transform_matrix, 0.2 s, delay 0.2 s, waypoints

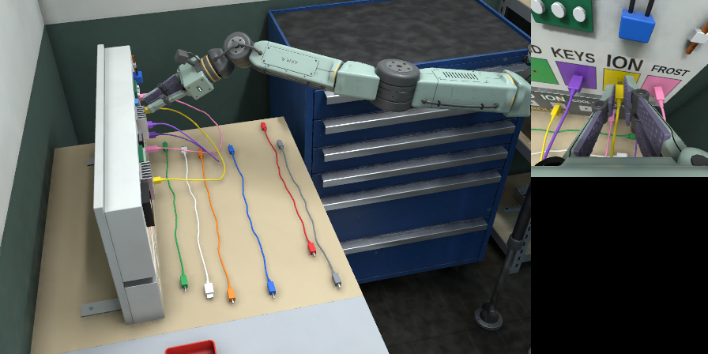R 1138 -24 183, 87 18 -46, 28 -95 16, 12. Base. Camera 814 1185 914, 4 -78 -62, -100 -3 -3
matrix: 0.414 0.276 0.868 1.138 0.263 -0.948 0.176 -0.024 0.872 0.156 -0.465 0.183; gripper: 0.012
base: 0.000 0.000 0.000

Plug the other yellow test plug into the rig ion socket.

matrix: 0.412 0.276 0.868 1.150 0.263 -0.948 0.177 -0.021 0.872 0.156 -0.463 0.181; gripper: 0.000
